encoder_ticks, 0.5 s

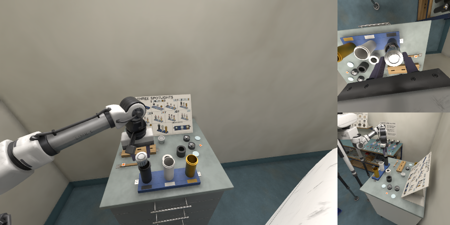R joints -52 107 70 127 -115 -96 115, 576 -96 1091, 0 1 -100, 25 97 1, 48. Torso joints 671. Base. Camera 249 -44 1487, 75 -42 -51, -49 -87 0
1459,3260,2843,3492,738,958,3357,48,671,0,0,2048

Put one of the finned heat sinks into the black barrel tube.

1469,3253,2857,3501,752,970,3343,38,671,0,0,2048
